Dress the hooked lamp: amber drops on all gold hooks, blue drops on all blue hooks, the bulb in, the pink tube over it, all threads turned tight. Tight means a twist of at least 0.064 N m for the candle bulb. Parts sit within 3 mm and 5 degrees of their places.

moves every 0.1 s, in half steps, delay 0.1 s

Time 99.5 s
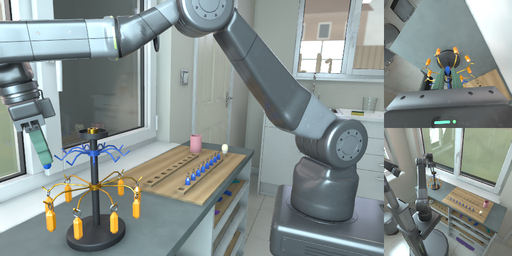C511 R427546382522597513450500586016e504468383

hold
R504500501
R509506504
R516514509
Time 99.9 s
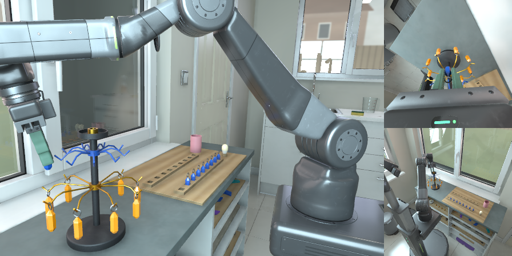C511 R427547381522597513450500587016e504467383

R520516510
R518514510
R516514509
R515514509500500500516
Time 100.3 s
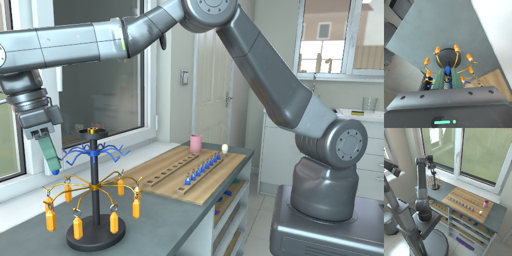C511 R431551383522597513450500587016e506465384

R513510507
R509508506
R505504503
hold
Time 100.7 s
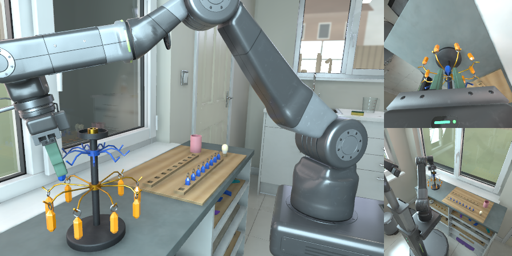C511 R433553384522597513450500587032e506464385

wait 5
R504498503
hold
R504498503
hold
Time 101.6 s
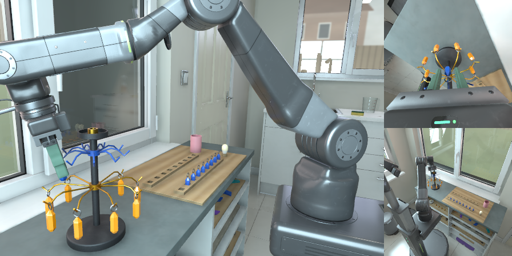C511 R433553385523597513450500587032e506464385

hold
R493476495
R482452490
R469428490
R467418500502504502500
